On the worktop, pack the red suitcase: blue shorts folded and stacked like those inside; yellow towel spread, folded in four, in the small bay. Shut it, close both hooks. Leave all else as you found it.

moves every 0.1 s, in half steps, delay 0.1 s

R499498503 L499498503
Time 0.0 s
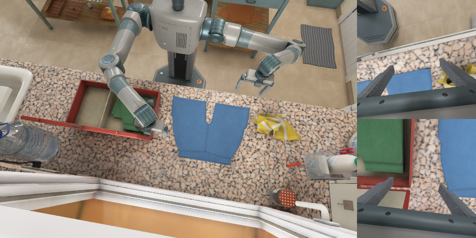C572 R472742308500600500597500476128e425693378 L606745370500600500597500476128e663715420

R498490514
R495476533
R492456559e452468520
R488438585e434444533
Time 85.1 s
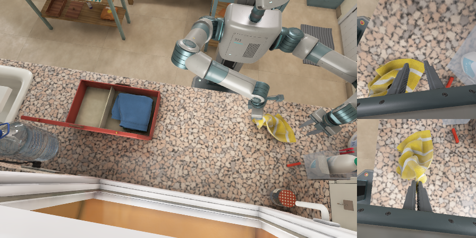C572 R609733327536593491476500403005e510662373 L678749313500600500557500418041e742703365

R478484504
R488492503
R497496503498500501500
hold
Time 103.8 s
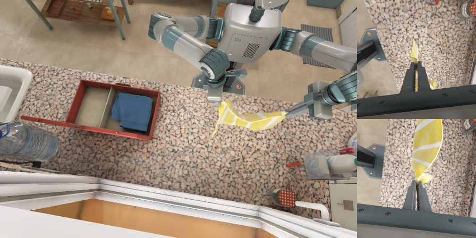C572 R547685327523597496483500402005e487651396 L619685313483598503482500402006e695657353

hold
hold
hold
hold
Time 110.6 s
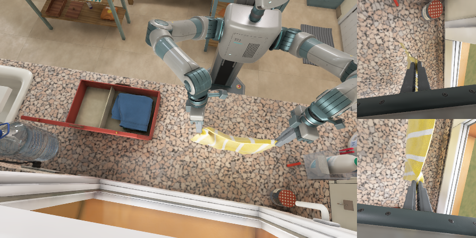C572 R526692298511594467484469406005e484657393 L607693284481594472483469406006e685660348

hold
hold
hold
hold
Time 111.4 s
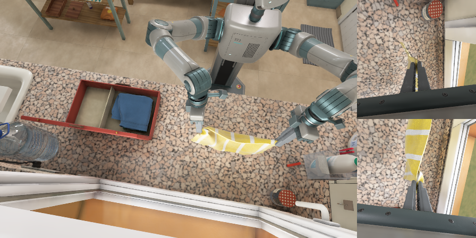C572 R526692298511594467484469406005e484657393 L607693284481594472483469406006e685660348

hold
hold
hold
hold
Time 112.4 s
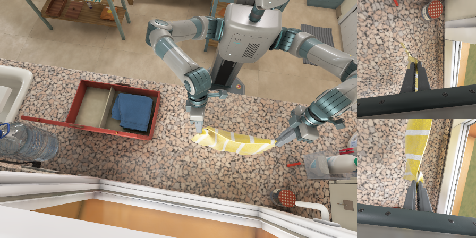C572 R526692298511594467484469406005e484657393 L607693284481594472483469406006e685660348

R495524480 L498522481
R494544472 L498544472
R494560472 L499560474
R497570488 L501572488
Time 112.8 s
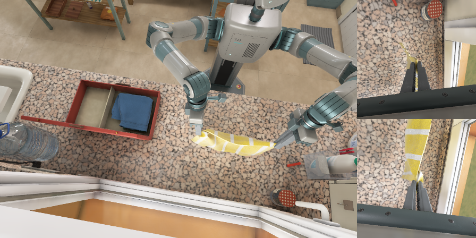C572 R526697295511594467484469406005e484661390 L607697280481594472483469406006e685664346

R500572509e475528503 L503574507e525534488
R503568530 L506568528
R507560543 L507562543
R510556555 L510556555
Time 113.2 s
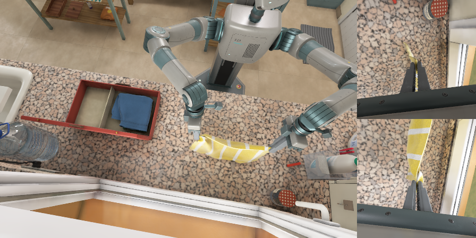C572 R525710296511594467484469406005e478665393 L607710281481594472483469406006e691669345

R512552560 L511554561
R512552565 L512552565
R512550565 L512550565e541516508
R512550565499500498500 L512550565500500500500
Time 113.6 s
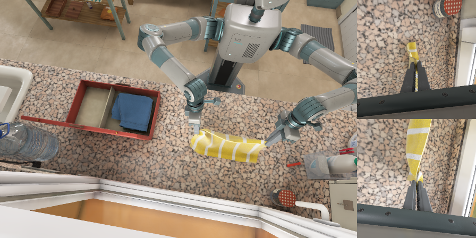C572 R527720306511594467484469406005e471668399 L609720291481594472483469407006e699672346

R511552563497500499500 L511552563
R511552563e471516527 L511552563498500501500
R511552561e474514525 L511552561
R511550561 L511552563
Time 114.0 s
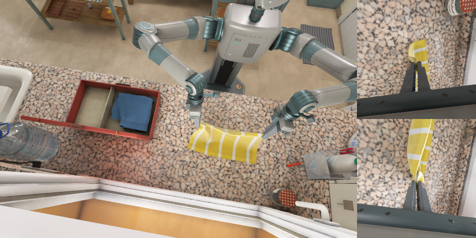C572 R529729316511593465484467407005e465671405 L611729302481594471484467407006e705675347

R511552563 L511552563
R511552563498500501500 L511552563500500500500
R511552563 L511552561
R511552561 L511552561e519516502
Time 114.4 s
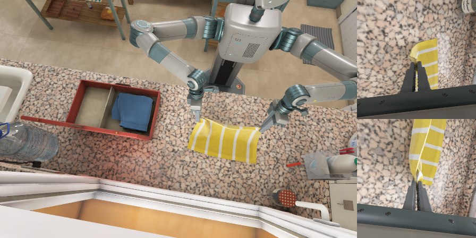C572 R531738327511593465484467407005e460674409 L612739312480593470484467407006e710678348

R511552561 L511554561500500500500e516514501
R511552561498500501500 L511552563
R511552563 L511552563498500501500
R511552563e486520513 L511552561
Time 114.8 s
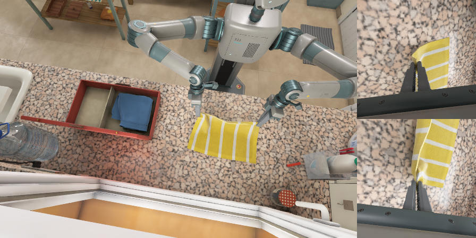C572 R533748337511593464484466407005e457678412 L614748323480593470484466407006e712680348

R512552560e487518510 L511554561
R512552560e492518506 L511554561499500498500
R512552559501500502500 L511554561500500496500
R510548555502502504500 L510548555
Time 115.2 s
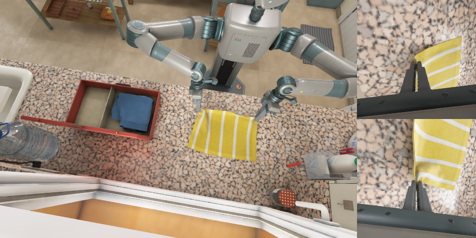C572 R535757348510593464484466408005e455681414 L616758333481593468484465408006e712684347

R507542549 L509540549500498496500
R507532539500500504500 L509532538
R506524528 L506524528
R504514518 L504514518
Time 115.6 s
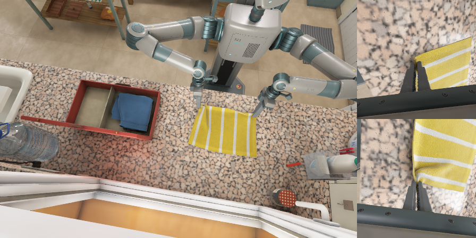C572 R536764355509593464483466407005e454683413 L617764340483593468484466407006e711686345

hold
hold
hold
R495498504
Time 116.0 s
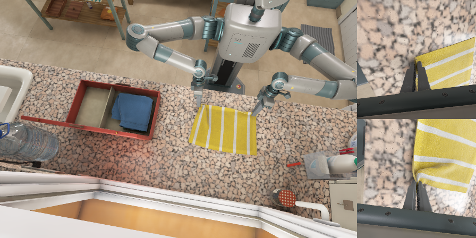C572 R536766357508593464484466407005e454684412 L618766342483593468484466407006e710687345

R490498507
R486498509 L500498504
R487498510500502500521 L500498504500500500520
R490498507
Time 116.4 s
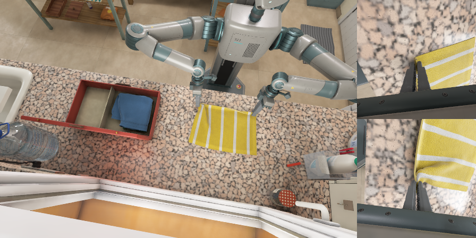C572 R534766358508593464484466407020e453685415 L618766342483593468484466407011e710687345

R495496504 L502496504
R500496504503500501500 L502496504502500499500
R502496508505500502500 L503496505504500498500
R503496516511500504500e510482489 L504496514510500493500
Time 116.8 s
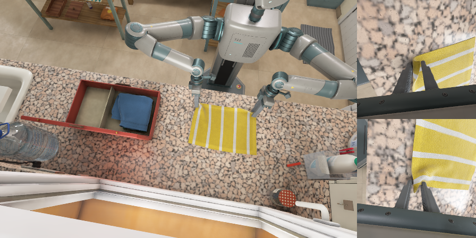C572 R533766358507594466483467407026e453685416 L618766343484594469484467407026e710686345

R503494525517502503504e517476485 L506494523516498491504
R502486532524502504500 L508486527522498490500
R502476532529502506507 L508476527525498488508
R502462523532502507500 L507464521529498487500
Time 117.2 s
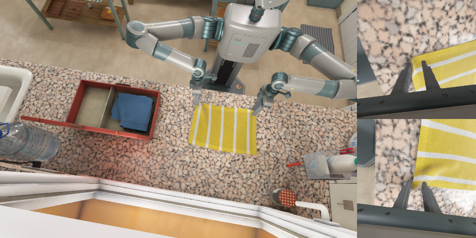C572 R533765362505597475483476404036e454681414 L619765346489597478483477404035e708685345

R502454514534502506506 L505454515528498485506e478468501
R503450505532502507500 L502452508529500487500e474470501
R503456501527502505500 L499454503524500489500
R502470499517500503500 L498470501516500492500
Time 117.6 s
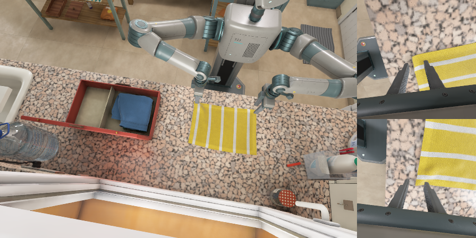C572 R533756364501600496482496402042e461673409 L619757348498600497482497402041e705678345

R503484501 L500484500
R501494502503500501500 L501494502
hold
hold
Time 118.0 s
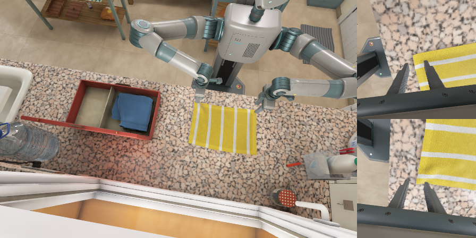C572 R534754364500600500482500402042e462672408 L619755348500600500483500402041e703678345

hold
hold
hold
L503500501
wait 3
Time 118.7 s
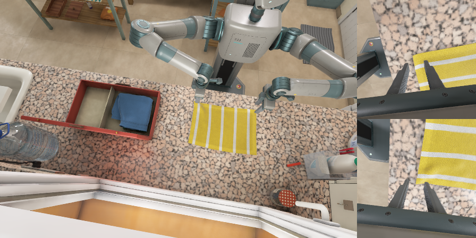C572 R534755364500600500482500402042e462672407 L619755348500600500483500402041e704678345

R503506497 L498508501
R502516490500498500500 L496516502500498500500
R503528483 L496530500
R503538479500496500500e510516473 L496540500500496500500
R502544481500496500500e510518473 L496546502
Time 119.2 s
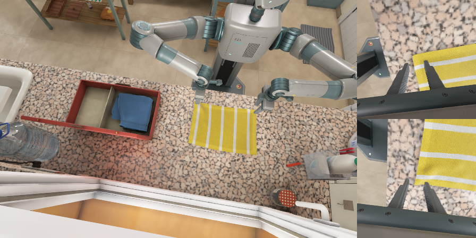C572 R534758362500600500483500401042e463674405 L619758348500600500484500401041e703680344

R503546488498496501500 L496546502500496500500
R502542495 L497542503
R502538499 L499538503
R500530500 L499530503
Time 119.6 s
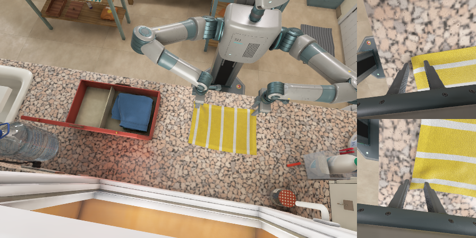C572 R534766359500600500485500401042e464678401 L618766348500600501485501401041e701685342

R501522502 L501520502
R501512502 L501512502
hold
hold
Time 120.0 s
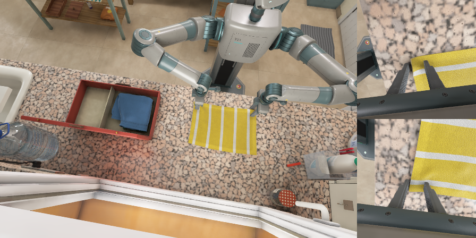C572 R534769359500600499485499401042e463679401 L618769348500600499486499401042e701686341

hold
R501504502502500499490 L501508502502500499492
R501504502502500499490
hold
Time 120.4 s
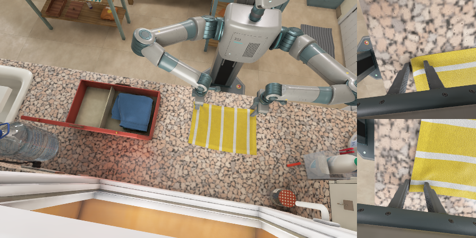C572 R534769359500600499485499401032e463679401 L618769347500600499486499401034e701686341

L502508504503500501500
hold
hold
hold
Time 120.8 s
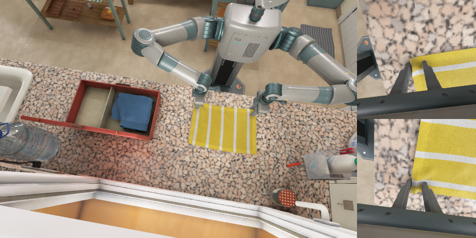C572 R534769359500600499485499401032e463679401 L618769347499600499486499401033e701686341

hold
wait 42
R502504504503500501490 L502506504502500499490
R502504504503500501490
R500504504503500501503
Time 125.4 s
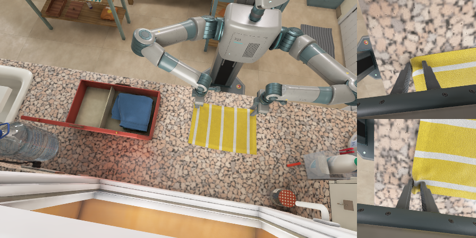C572 R534769359500600499485499401022e463679401 L618769347499600499486499401024e701686341

hold
R500504504502500499490 L503506505503500501490
R501504502502500499490 L503506505503500501490
hold
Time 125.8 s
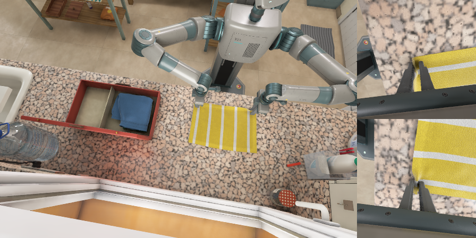C572 R534769359500600499485499401016e463679401 L618769347499600499486499401015e701686341

hold
R501504502502500499492 L502506504502500499492
R499504503502500499492 L502506504502500499492
R500504504
hold
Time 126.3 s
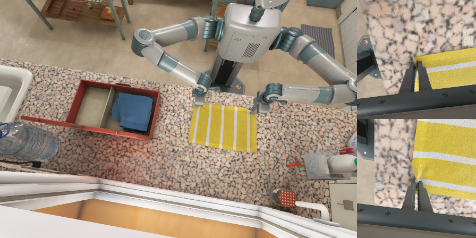C572 R534769359500600499485499401007e463679401 L618769347499600499486499401009e701686341

L502508504502500499495
L502508504502500499495
hold
hold
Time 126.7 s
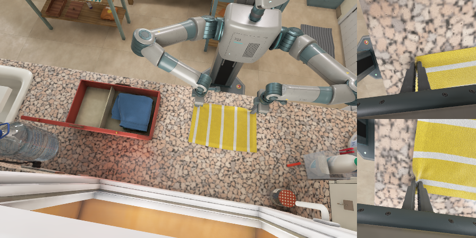C572 R534769359500600499485499401007e463679401 L618769347500600499486499401006e701686341

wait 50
R501490502504500500500 L503496501504500500500
R500474500507500501500 L502480499508500498500
R500454491511500499500 L500458491511500499500
R501436482513500499500e515472495 L501440484513500499500e500476509
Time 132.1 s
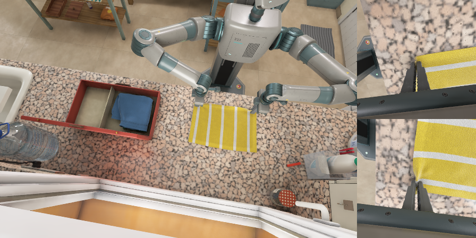C572 R534767359500600502486502401007e464678401 L618767347500600502486502401003e701685342

R497428470514500498500e522470490 L500428471514500498500e497474508
R495428460514500498500 L497426460514500498500e488478503
R494434448514500498500 L495434447516500497490e480490496
R493442437514500498500 L493442437516500497500e477492493
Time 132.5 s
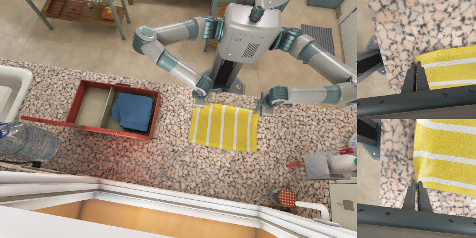C572 R533756354501600509485509402007e466674400 L617756343501600509486509401003e701681343

R492452429514500498500 L493450428514500498500e468498488
R492460425515500500500 L493458422514500498500e460502485
R490468421515500500500 L493468417514500498500e452508482
R490478416515500500500 L493478413514500498500e446516479
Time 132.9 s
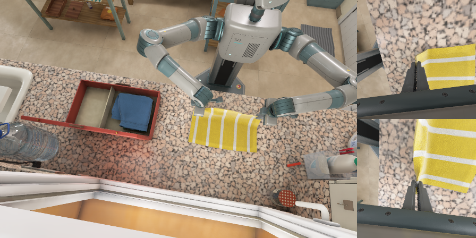C572 R532747341503598520486520403006e475672390 L616746328503598520486520403003e694680341

R489492415514500498500 L493492413514500498500e438522476
R489502415514500498500 L493502413514500498500e434526476
R489514419513500499500 L493514417513500499500
R489524424513500499500 L493524422513502499500
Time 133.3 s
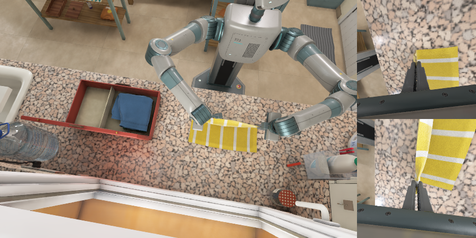C572 R530745325505596529486530406006e486676379 L614745313503595529487530405003e684684337

R491536432513500499500 L493536428512502497500
R491544438513500500500 L494546434514500496500
R494554448513498500500 L495556445514500496500
R493558457513498500500 L495560456514500498500
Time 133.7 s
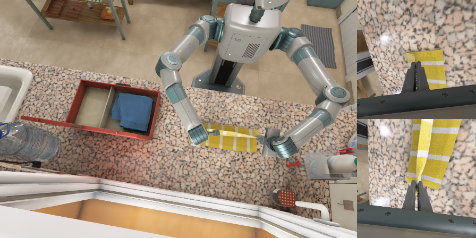C572 R528751313506593538486538409006e498686368 L613751300505593538487538408003e671693333

R496558471513500499500 L497560470512500497500
R497552484511500499500 L499556483510500498500
R498544492508500498500 L501544493508500498500e454536495
R499532498 L501532497
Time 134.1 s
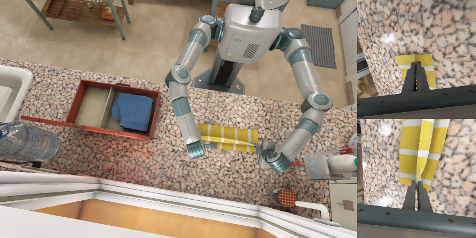C572 R527761307507589545487545412006e506696361 L612762294506589545487545412003e662701331

R501518502503500501500 L501518502502500499500
R502508504
hold
L502500504502500499500
